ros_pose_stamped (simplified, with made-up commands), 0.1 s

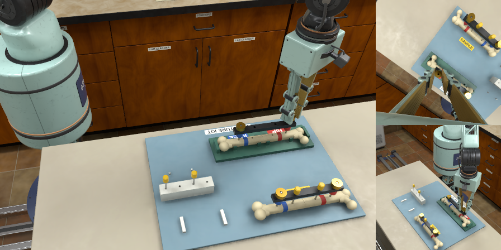R 736 -434 124, 0 0 -100, -85 -52 0, 24. Base. Camera 330 -1070 775, 13 69 -71, 98 -18 1
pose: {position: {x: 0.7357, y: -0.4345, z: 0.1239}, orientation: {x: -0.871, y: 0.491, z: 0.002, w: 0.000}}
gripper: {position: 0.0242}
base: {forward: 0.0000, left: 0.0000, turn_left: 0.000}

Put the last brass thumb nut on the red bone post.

pose: {position: {x: 0.7357, y: -0.4345, z: 0.1189}, orientation: {x: -0.871, y: 0.491, z: 0.001, w: 0.000}}
gripper: {position: 0.0158}
base: {forward: 0.0002, left: 0.0000, turn_left: 0.000}
